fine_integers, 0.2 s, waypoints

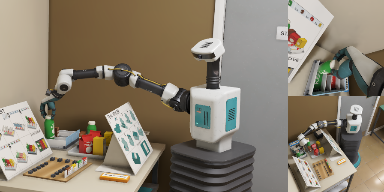R 432 -759 1034, -13 -8 -99, 26 -97 5, 30, tips 14 23 124, 23 69 125, 6 69 125, -10 43 56, -22 41 51. Base. Camera 1612 1025 1470, -73 -67 -14, -68 73 5
43217,-75923,103371,30423,3911,-2209,3046,1392,2337,12423,2328,6862,12502,574,6905,12512,-986,4311,5620,-2161,4136,5111,0,0,0

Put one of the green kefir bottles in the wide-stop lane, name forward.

42296,-76454,101791,30802,3958,-1107,1573,1558,4115,11962,2225,5959,12277,543,6121,12226,-1009,4259,5570,-2097,4062,5140,2,8,4
